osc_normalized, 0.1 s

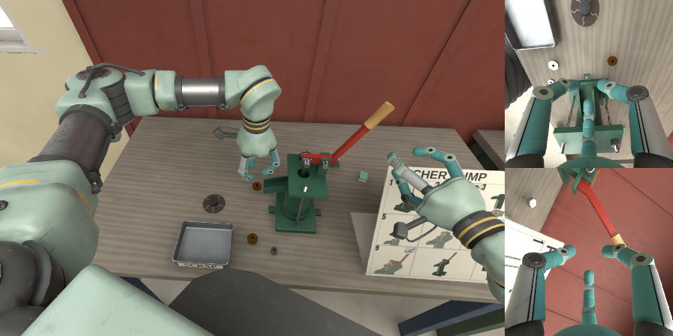R 532 -89 315, 77 63 -12, 9 8 99, 46, tips 0 -31 147, 27 15 146, -27 16 146. L 493 218 178, 0 0 -100, 68 74 0, 31, tips 0 24 147, 20 -12 146, -21 -12 146. Base. Head 26 48. Camera 97 34 674, 60 29 -75, 44 -90 0

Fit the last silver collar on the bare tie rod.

[0.000, 0.000, 0.000, 0.000, 0.000, 0.000, 0.35, 0.000, 0.000, 0.000, 0.000, 0.000, 0.000, 0.000, 0.000, 0.000, -0.101, -0.016, -0.085, 0.003, -0.004, 0.052, 0.57, 0.000, 0.000, 0.000, 0.000, 0.000, 0.000, 0.000, 0.000, 0.000, 0.000, 0.000, 0.000, 0.000, 0.000]
